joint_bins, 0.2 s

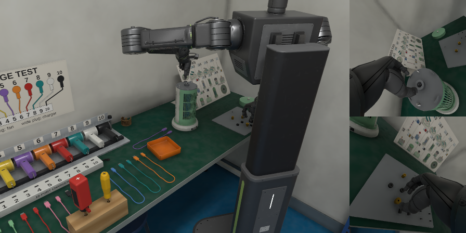R joints 53 42 -123 112 -11 -62 109, 331 -137 858, 0 0 -100, 98 21 0, 31, tips 12 18 104, 20 61 105, 5 61 105, -8 34 55, -19 34 49. L joints 72 73 -93 131 49 -47 41, 431 203 1096, 0 -2 -100, -86 50 -1, 23, tips 13 -15 104, 13 -64 105, 6 -37 62, -8 -34 55, -18 -33 50. Torso joints 916. Base. Camera -853 611 1582, 85 -23 -48, -25 -97 2

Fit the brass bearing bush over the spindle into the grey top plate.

121 124 130 115 123 134 132 99 128 128 128 128 128 128 128 128 128 128 128 128 128 128 128 128 128 128 128 128 128 128 74 128 128 128 128 128 128 128 128 128 128 128 128 128 128 128 128 128 128 128
